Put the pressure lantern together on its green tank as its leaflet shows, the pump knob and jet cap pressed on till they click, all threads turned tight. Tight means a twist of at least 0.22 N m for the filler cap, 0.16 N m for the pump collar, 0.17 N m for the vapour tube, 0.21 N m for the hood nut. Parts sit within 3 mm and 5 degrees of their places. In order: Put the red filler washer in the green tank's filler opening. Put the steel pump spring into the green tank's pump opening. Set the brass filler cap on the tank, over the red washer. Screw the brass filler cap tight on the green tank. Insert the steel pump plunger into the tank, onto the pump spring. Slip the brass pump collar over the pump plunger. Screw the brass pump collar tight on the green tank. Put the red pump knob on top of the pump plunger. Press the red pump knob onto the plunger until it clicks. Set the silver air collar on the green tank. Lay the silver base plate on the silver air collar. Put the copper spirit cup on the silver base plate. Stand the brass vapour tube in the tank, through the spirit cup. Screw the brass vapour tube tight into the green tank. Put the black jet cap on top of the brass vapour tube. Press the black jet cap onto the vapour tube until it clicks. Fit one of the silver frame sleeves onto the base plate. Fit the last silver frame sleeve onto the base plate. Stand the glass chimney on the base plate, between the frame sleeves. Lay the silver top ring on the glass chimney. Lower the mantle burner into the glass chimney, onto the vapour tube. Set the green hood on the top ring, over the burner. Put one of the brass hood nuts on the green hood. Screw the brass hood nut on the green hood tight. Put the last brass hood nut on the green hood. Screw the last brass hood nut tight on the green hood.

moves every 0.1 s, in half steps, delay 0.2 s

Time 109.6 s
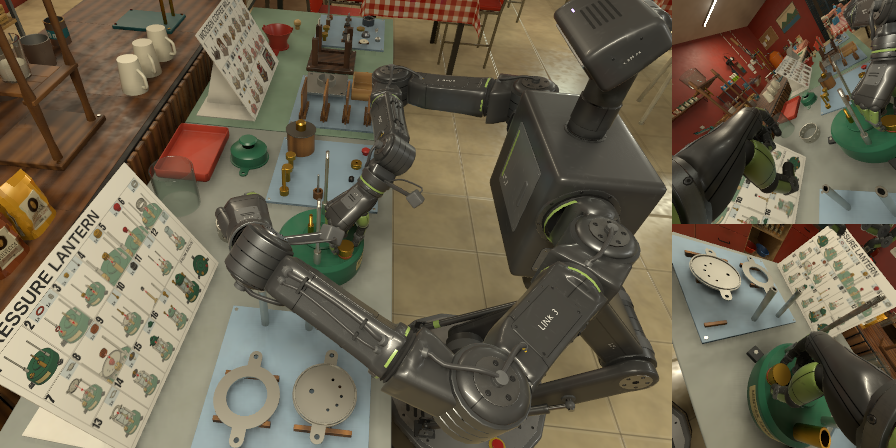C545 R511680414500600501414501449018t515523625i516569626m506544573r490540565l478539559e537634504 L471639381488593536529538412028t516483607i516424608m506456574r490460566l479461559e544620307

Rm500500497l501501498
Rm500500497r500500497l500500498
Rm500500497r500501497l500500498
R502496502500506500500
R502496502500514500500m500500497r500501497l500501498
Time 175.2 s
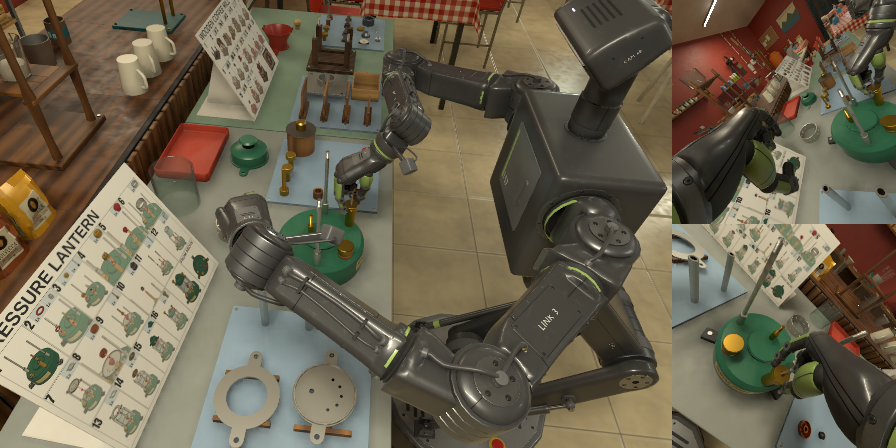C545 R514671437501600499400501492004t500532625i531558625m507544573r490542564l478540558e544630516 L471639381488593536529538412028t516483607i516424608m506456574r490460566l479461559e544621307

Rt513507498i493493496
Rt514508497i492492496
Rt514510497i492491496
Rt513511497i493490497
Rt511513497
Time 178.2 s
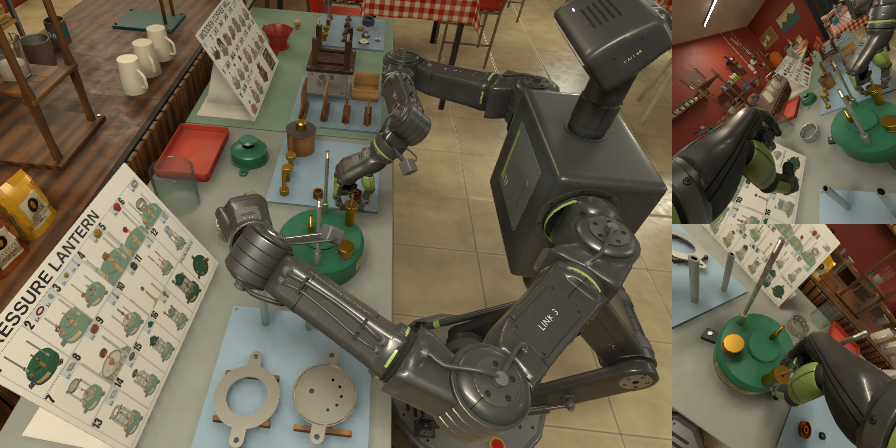C545 R514671437501600499400501492017t518525625i515568625m507544573r490542564l478540558e544630516 L471639381488593536529538412028t516483607i516424608m506456574r490460566l479461559e544621307

Rt483505500i516495500
Rt483508500i515492500
Rt491509500i507491500
Rt502511499i499490498
Rt509513499i493488497
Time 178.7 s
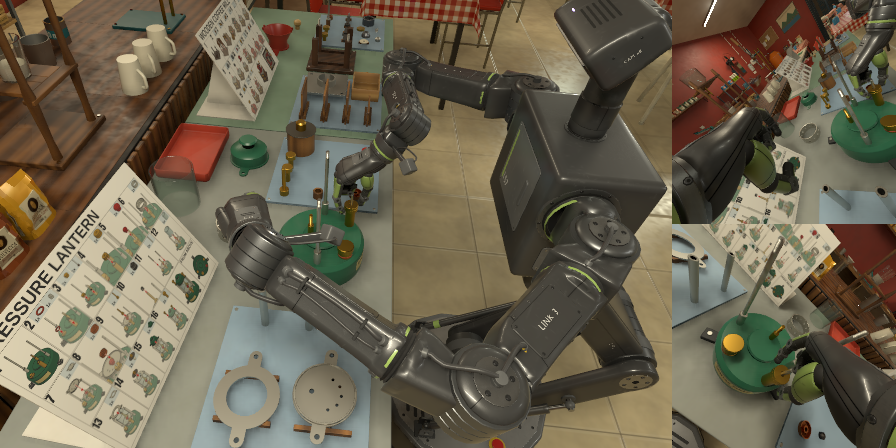C545 R514671437501600499400501492017t503524625i528568626m507544573r490542564l478540558e544630517 L471639381488593536529538412028t516483607i516424608m506456574r490460566l479461559e544621307

Rt510512499i493489497
Rt511507500i495492498
Rt512507499i495492497
Rt513507499i494492497
Rt513508498i493492496
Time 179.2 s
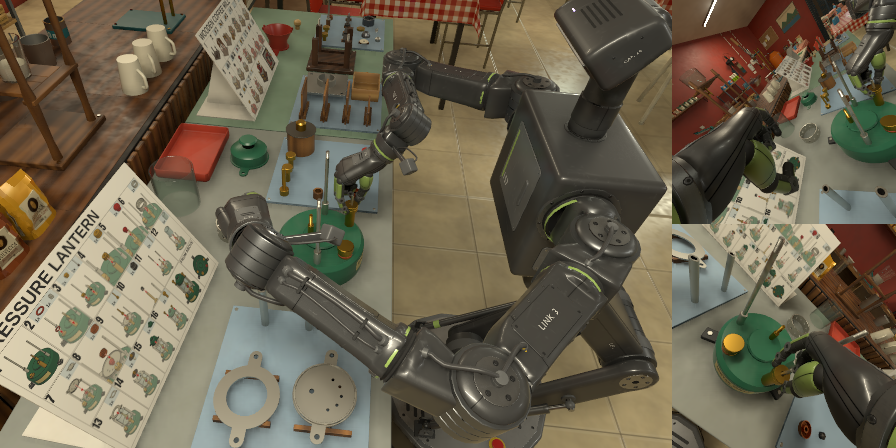C545 R514671437501600499400501492004t500533625i529559625m507544573r490542564l478540558e544630517 L471639381488593536529538412028t516483607i516424608m506456574r490460566l479461559e544621307

Rt513509497i492492496
Rt513510497i492491496
Rt512512496i493490496
Rt511513497
Ri498488497
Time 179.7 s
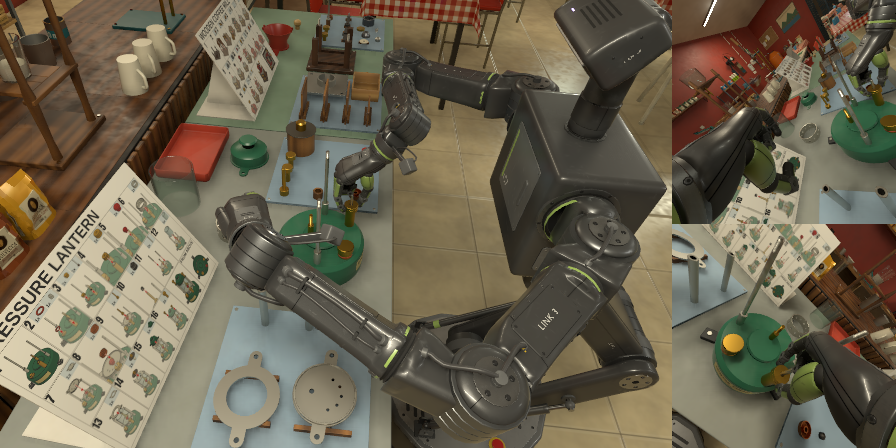C545 R514671437501600499400501492013t509527625i521565626m507544573r490542564l478540558e544630517 L471639381488593536529538412028t516483607i516424608m506456574r490460566l479461559e544621307

Rt503498500i498503500
Rt502495500i499505500
R502498500t499495500i500504500
Rt492497500i507502500
Rt485502500i514497500
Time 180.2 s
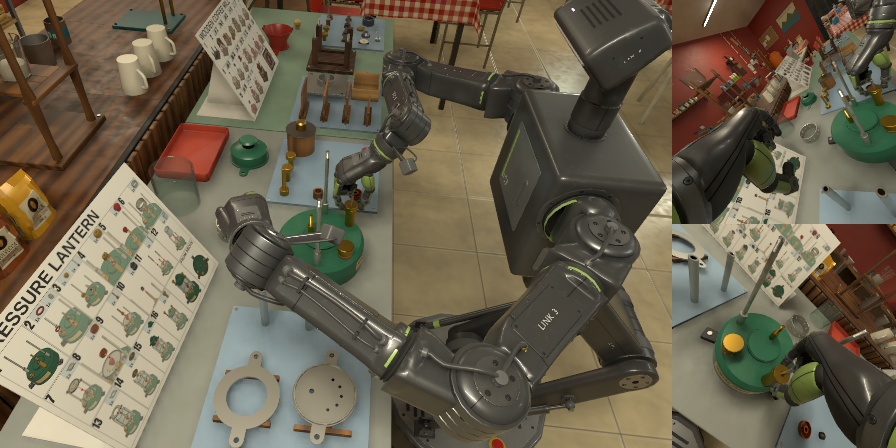C545 R514671437501600499400501492017t517524625i515569625m507544573r490542564l478540558e544630517 L471639381488593536529538412028t516483607i516424608m506456574r490460566l479461559e544621307

Rt483507500i517493500
Rt488509500i511491500
Rt497511499i502491499
Rt506513499i495489497
Rt510513499i492488497
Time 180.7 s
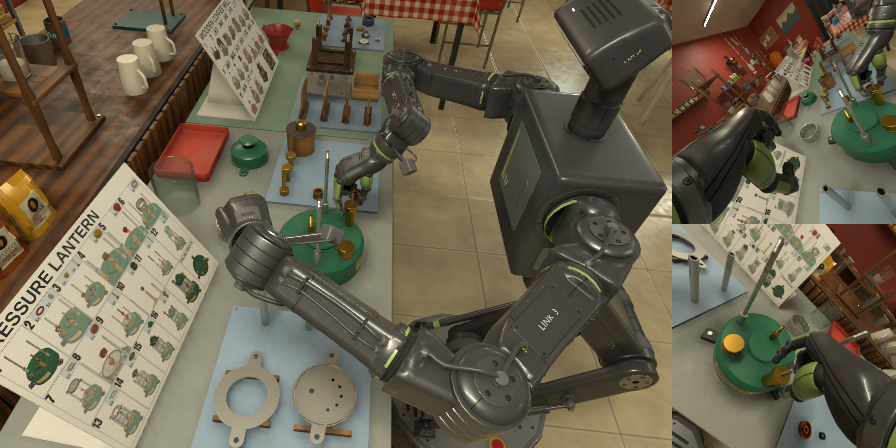C545 R514671437501600499400501492013t498527625i533564626m507544573r490542564l478540558e544630516 L471639381488593536529538412028t516483607i516424608m506456574r490460566l479461559e544621307

Rt511508500i494492498
Rt512507499
Rt512507499i494492497
Rt512508498i493492496
Rt513509497i493492496
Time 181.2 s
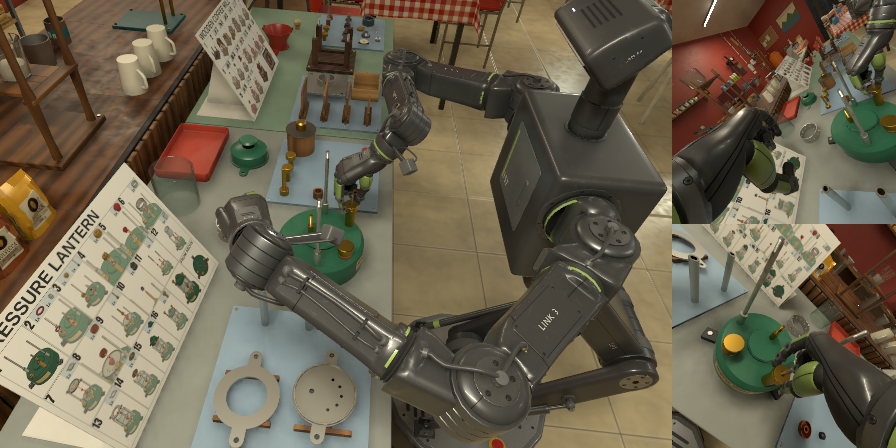C545 R514671437501600499400501492006t501531625i529560626m507544573r490542564l478540558e544630516 L471639381488593536529538412028t516483607i516424608m506456574r490460566l479461559e544621307

Rt513511497i493491496
Rt513512496i494490496
Rt511513497i495489497
Rt509514497
Rt505499500i497502500
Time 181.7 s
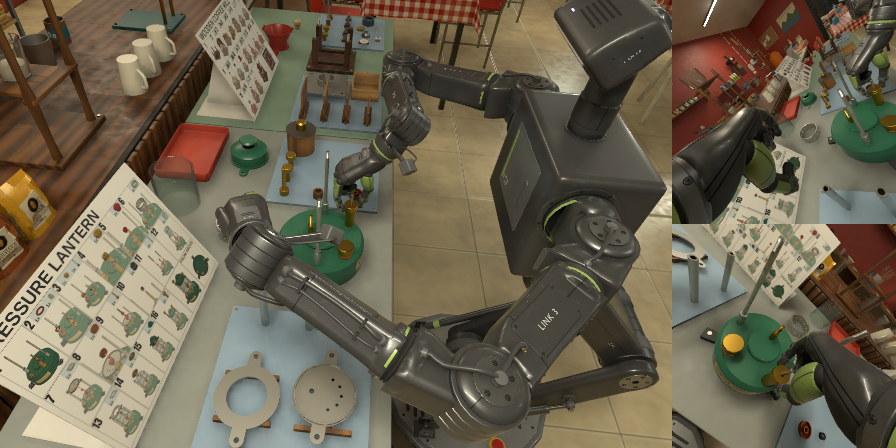C545 R514671437501600499400501492013t511526625i519565625m507544573r490542564l478540558e544630517 L471639381488593536529538412028t516483607i516424608m506456574r490460566l479461559e544621307

Rt505496500i498505500
Rt503495500
Rt496497500i504503500
Rt487501500i511499500
Rt482506500i516494500
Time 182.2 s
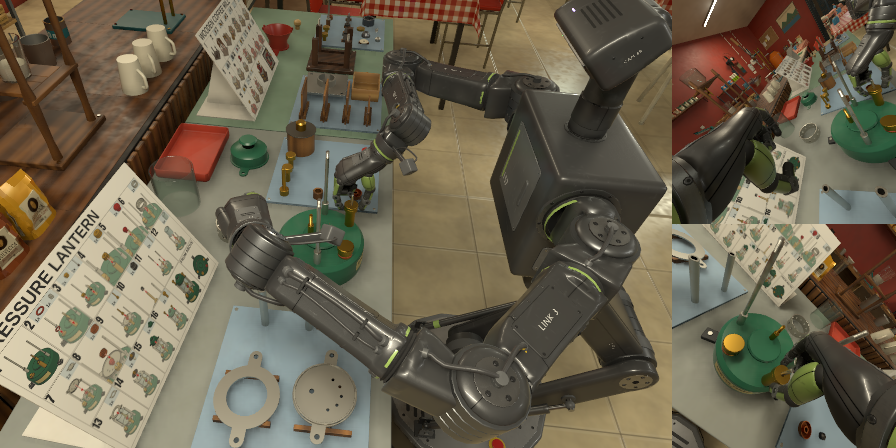C545 R514671437501600499400501492019t517523625i515570626m507544573r490542564l478540558e544630516 L471639381488593536529538412028t516483607i516424608m506456574r490460566l479461559e544621307

Rt484508499i514492499
Rt494509499i506491499
Rt504511499i498490498
Rt510513499i493488497
Rt511508500
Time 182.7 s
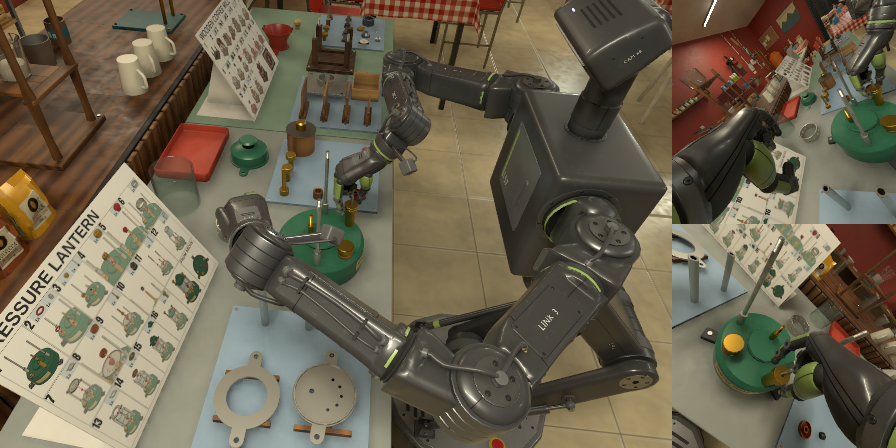C545 R514671437501600499400501492010t497529624i533563625m507544573r490542564l478540558e544630516 L471639381488593536529538412028t516483607i516424608m506456574r490460566l479461559e544621307

Rt511507500i494492498
Rt511507499i494492497
Rt512507499i493492497
Rt513508498i492492496
Rt515508498i492492496
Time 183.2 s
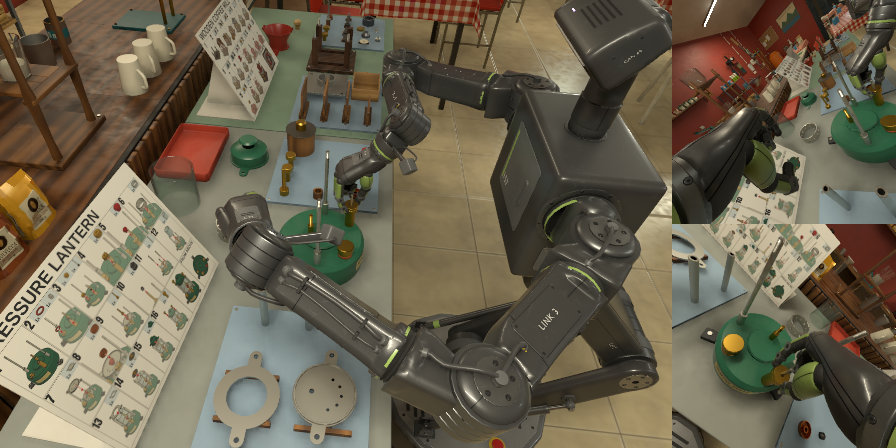C545 R514671437501600499400501492006t501531624i529560625m507544573r490542564l478540558e544630516 L471639381488593536529538412028t516483607i516424608m506456574r490460566l479461559e544621307

Rt516509497i493491496
Rt516510498i494490497
Rt516511498
Rt512511498i498489497
Rt510505499i499494498
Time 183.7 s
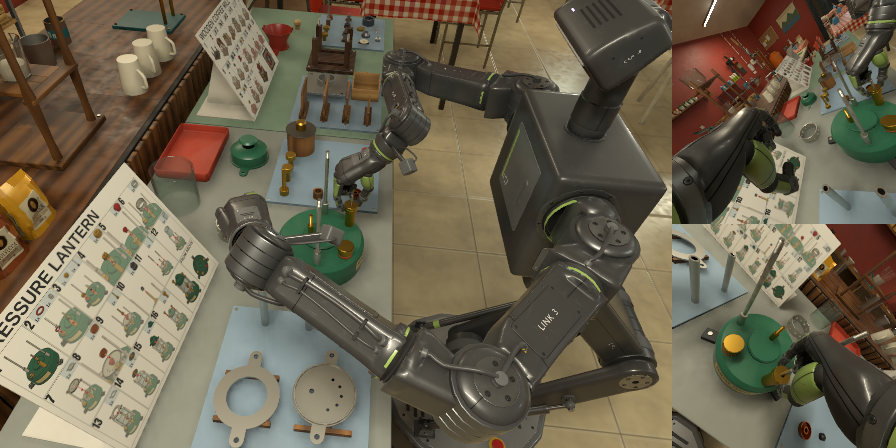C545 R514671437501600499400501491012t505528624i519564625m507544573r490542564l478540558e544630517 L471639381488593536529538412028t516483607i516424608m506456574r490460566l479461559e544621307

Rt509497500i499502499
Rt509493501i498506500
hold
Rt501497500
Rt499499500i500501500
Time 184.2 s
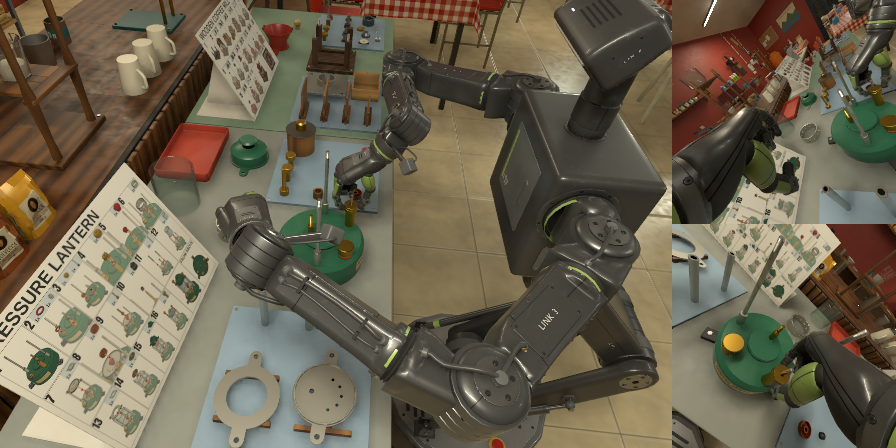C545 R514671437501600499400501491019t517523625i515570625m507544573r490542564l478540558e544630517 L471639381488593536529538412028t516483607i516424608m506456574r490460566l479461559e544621307

Ri501500500
Rt500501500i501500500
Rt499501500m500500501r500499501l500499501
Ri500501500l501499502
Rt499503500i500497500m499499502r500499502
